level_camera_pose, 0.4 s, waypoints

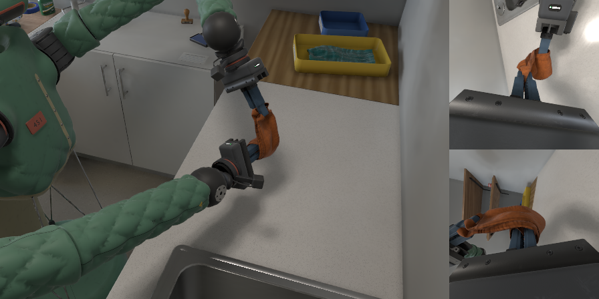R 101 679 776, 62 11 77, 27 90 -34, 4. L 96 586 797, 46 78 -41, -58 62 53, 5. Base. Camera 840, 1 66 75, 100 -2 0
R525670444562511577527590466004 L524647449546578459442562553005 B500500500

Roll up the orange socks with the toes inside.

R525670444562511577527590466000 L518654453558566453449575542004
